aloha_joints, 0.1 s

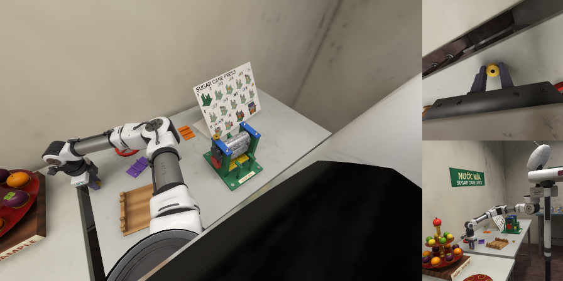R joints 22 85 -102 84 86 -78 -17, 779 185 15, -1 -1 -100, 98 -20 0, 26. Torso joints 676. Base. Head -34 49. Camera 235 -44 665, 55 -37 -75, -56 -83 0
[0.392, 1.483, -1.779, 1.457, 1.504, -1.369, -0.290, 0.24, 0.676, 0.000, 0.000, 0.000, -0.599, 0.850]

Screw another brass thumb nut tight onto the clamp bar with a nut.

[0.394, 1.489, -1.773, 1.462, 1.508, -1.376, -0.289, 0.00, 0.676, 0.000, 0.000, 0.000, -0.598, 0.850]
